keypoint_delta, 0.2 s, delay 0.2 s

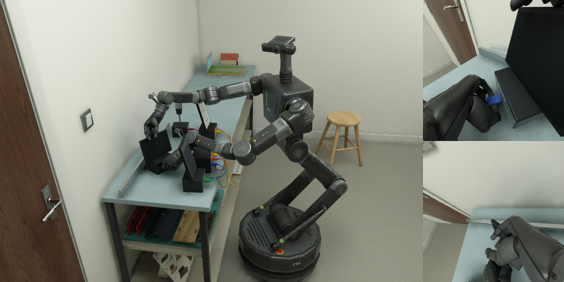R -345 863 1673, 14 60 -78, -86 47 20, 11, tips 15 28 124, 15 65 125, 6 43 74, -10 40 66, -21 39 60. L -279 1049 1662, -34 88 33, 67 -2 74, 6, tips 18 -32 106, 18 -61 108, 6 -45 62, -10 -43 55, -22 -42 50. Base. Camera 1078, -2 47 88, 100 5 0

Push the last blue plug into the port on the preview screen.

R502528500506490495499496496t500500500i500500500m500500500r500503504l500500500 L497498509493499495502499502t504477485i505524483m500500500r500499499l501501500 B500500500
